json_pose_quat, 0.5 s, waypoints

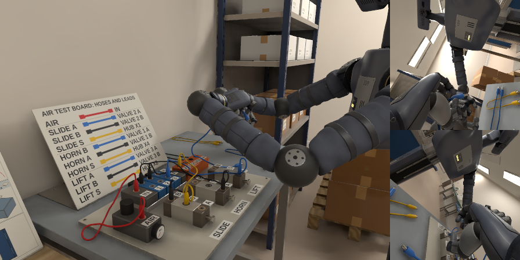R 468 -81 973, -7 63 -78, -76 47 45, 14, tips 17 27 107, 17 68 108, 6 44 74, -10 40 66, -21 39 60. L 464 -20 1056, -17 -79 -59, 76 27 -58, 0, tips 18 -35 106, 18 -56 109, 7 -45 63, -10 -42 56, -22 -41 51. Base. Camera 448 938 1251, 18 -95 -25, -98 -19 0
{"right": {"position": [0.468, -0.081, 0.973], "rotation": [0.111, -0.404, 0.851, 0.315], "gripper": 0.014, "thumb": [0.017, 0.027, 0.107], "index": [0.017, 0.068, 0.108], "middle": [0.006, 0.044, 0.074], "ring": [-0.010, 0.040, 0.066], "little": [-0.021, 0.039, 0.060]}, "left": {"position": [0.464, -0.020, 1.056], "rotation": [0.123, 0.417, 0.789, -0.435], "gripper": 0.000, "thumb": [0.018, -0.035, 0.106], "index": [0.018, -0.056, 0.109], "middle": [0.007, -0.045, 0.063], "ring": [-0.010, -0.042, 0.056], "little": [-0.022, -0.041, 0.051]}, "base": [0.000, 0.000, 0.000]}

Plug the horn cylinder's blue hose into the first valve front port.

{"right": {"position": [0.477, -0.092, 0.918], "rotation": [0.017, -0.399, 0.916, 0.043], "thumb": [0.017, 0.026, 0.107], "ring": [-0.010, 0.040, 0.065]}, "left": {"thumb": [0.020, -0.055, 0.093], "index": [0.024, -0.036, 0.093], "ring": [-0.010, -0.042, 0.057], "little": [-0.021, -0.041, 0.052]}}
